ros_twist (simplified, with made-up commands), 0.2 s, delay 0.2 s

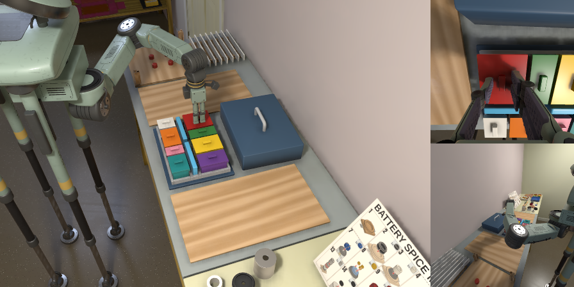R 594 62 88, 1 1 -100, 24 -97 0, 32. Base. Camera 609 -1097 1082, 3 71 -70, 100 -5 -1

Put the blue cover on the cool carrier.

twist: {linear: {x: 0.076, y: -0.011, z: 0.074}, angular: {x: 0.01, y: -0.01, z: -0.58}}
gripper: {position: 0.033}
cmd_vel: {linear: {x: 0.000, y: 0.000}, angular: {z: 0.00}}
